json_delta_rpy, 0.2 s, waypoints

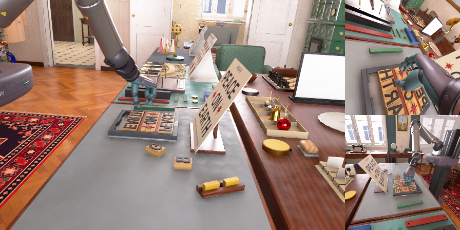R 480 314 76, 5 8 -100, 68 73 9, 31, tips 15 24 124, 24 70 125, 6 70 125, -10 41 66, -21 39 60. Base. Camera 624 -710 434, -3 93 -36, 100 5 5

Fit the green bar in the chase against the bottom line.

{"arm": {"position": {"x": 16.5, "y": 74.7, "z": 3.0}, "rotation": {"roll": -1.6, "pitch": 1.3, "yaw": 25.5}, "thumb": {"thumb_x": 0.0, "thumb_y": -1.0, "thumb_z": 0.0}, "index": {"index_x": 0.0, "index_y": 0.0, "index_z": 1.0}, "middle": {"middle_x": 0.0, "middle_y": -0.5, "middle_z": 0.2}, "ring": {"ring_x": 0.0, "ring_y": -1.0, "ring_z": 0.2}, "little": {"little_x": 0.1, "little_y": 1.0, "little_z": 0.2}}, "base": {"forward": 0.0, "left": 0.1, "turn_left": 0.0}}
